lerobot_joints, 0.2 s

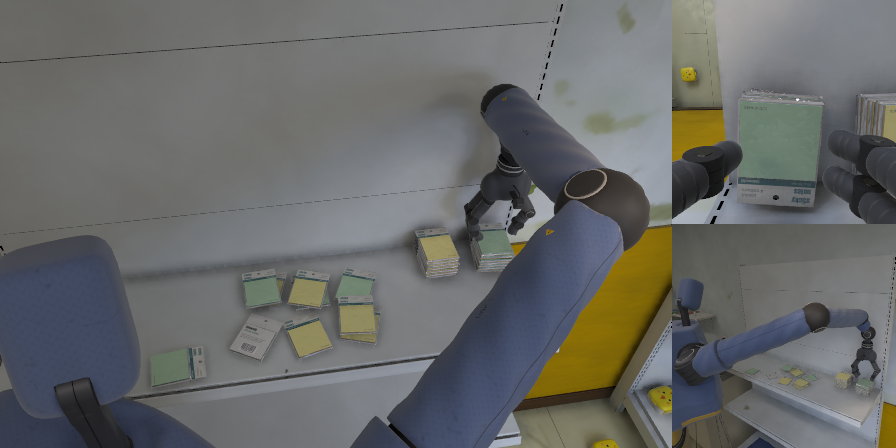R joints 116 26 -130 67 -72 32 13, 968 -319 115, 0 0 -100, -42 91 0, 63, tips 0 -43 176, 15 42 178, -15 42 178. Torso joints 878. Base. Camera -138 -337 1082, 69 27 -67, 35 -94 -1
{"j1.pos": 115.8, "j2.pos": 25.5, "j3.pos": -130.0, "j4.pos": 67.1, "j5.pos": -72.5, "j6.pos": 31.7, "j7.pos": 13.5, "grip.pos": 41, "thumb_x.pos": 0.0, "thumb_y.pos": -43.4, "thumb_z.pos": 176.5, "index_x.pos": 15.2, "index_y.pos": 41.8, "index_z.pos": 177.8, "middle_x.pos": -15.2, "middle_y.pos": 41.7, "middle_z.pos": 178.0, "t1.pos": 878.0, "forward.pos": 0.0, "left.pos": 0.0, "turn_left.pos": 0.0}

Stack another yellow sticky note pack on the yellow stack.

{"j1.pos": 117.0, "j2.pos": 26.7, "j3.pos": -128.5, "j4.pos": 71.4, "j5.pos": -73.2, "j6.pos": 30.4, "j7.pos": 16.2, "grip.pos": 41, "thumb_x.pos": 0.0, "thumb_y.pos": -43.8, "thumb_z.pos": 176.5, "index_x.pos": 15.2, "index_y.pos": 41.8, "index_z.pos": 177.8, "middle_x.pos": -15.2, "middle_y.pos": 41.8, "middle_z.pos": 178.0, "t1.pos": 878.0, "forward.pos": 0.0, "left.pos": 0.0, "turn_left.pos": 0.0}
